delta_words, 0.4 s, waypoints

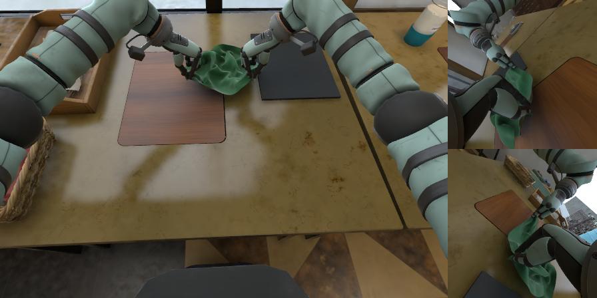R 78 408 448, 0 100 -2, -100 0 2, 0, tips 12 31 105, 14 42 105, 5 38 53. L -78 407 440, 1 100 -2, -98 1 -17, 0, tips 9 -30 104, 15 -38 104, 5 -38 53. Base. Head -3 46. Camera 483, 1 88 48, 100 -1 0

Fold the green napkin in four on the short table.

R left 3 up 34 near 6 tipaway 1t502515494i503486494m500499501 L left 17 up 33 near 5 tipnear 1 cw 2t505485495i503513494m500500500 B500500500
